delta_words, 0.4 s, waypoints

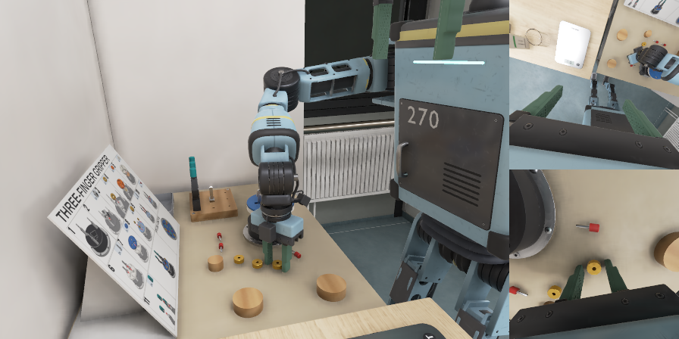R 35 457 650, 0 100 0, 78 0 -62, 38. L 203 3 466, 0 100 0, -27 0 96, 110. Base. Camera 473, -1 33 94, 100 4 0

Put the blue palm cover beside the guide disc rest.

R left 6 up 23 away 4 cw 2 close 4 L left 17 down 74 away 80 cw 8 B500500500
